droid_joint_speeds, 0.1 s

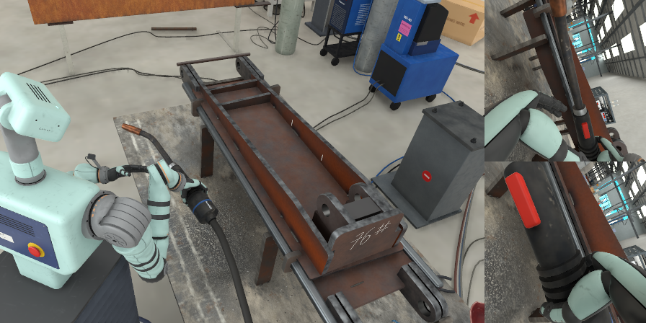R joints 12 4 -11 134 26 -148 75, 379 -267 365, -7 -27 -96, 89 -45 7, 43, tips 19 13 104, 16 68 105, 4 67 106. L joints 12 22 -35 104 -81 27 -146, 395 -32 392, -13 -92 36, -89 27 37, 77, tips 13 6 104, 18 -84 105, 3 -84 105. Torso joints 305. Camera -463 -669 1411, 71 21 -67, 35 -93 8

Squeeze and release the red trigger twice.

[0.29, -0.29, 0.10, -0.05, 0.10, -0.45, 0.00, 0.65, 0.000, 0.000, 0.000, 0.000, 0.000, 0.000, 0.000, 0.000, 0.000, -0.03, -0.41, 0.10, -0.36, 0.18, 0.05, -0.36, 0.05, 0.000, 0.000, 0.000, 0.000, 0.000, 0.000, 0.000, 0.000, 0.000, 0.012]
